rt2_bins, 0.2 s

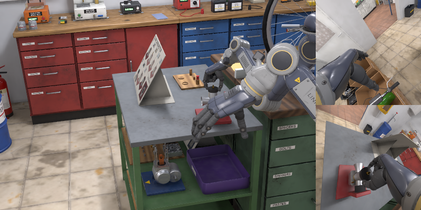R 316 -660 160, 0 1 -100, 81 -58 0, 27, tips 13 18 124, 15 75 125, 6 44 67, -10 40 60, -21 40 54. L 555 199 410, 5 -8 -100, -98 19 -7, 96, tips 15 12 123, 21 -106 124, 4 -106 125, -13 -107 122, -28 -104 102. Base. Camera 831 1042 900, -13 -90 -42, -99 17 -4

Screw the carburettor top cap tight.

0 128 128 128 128 129 45 224 128 128 128 128 128 128 128 128 127 128 129 127 128 129 126 128 128 128 128 128 128 0 128 128 128 128 128 128 128 128 128 128 128 128 128 128 128 128 128 128
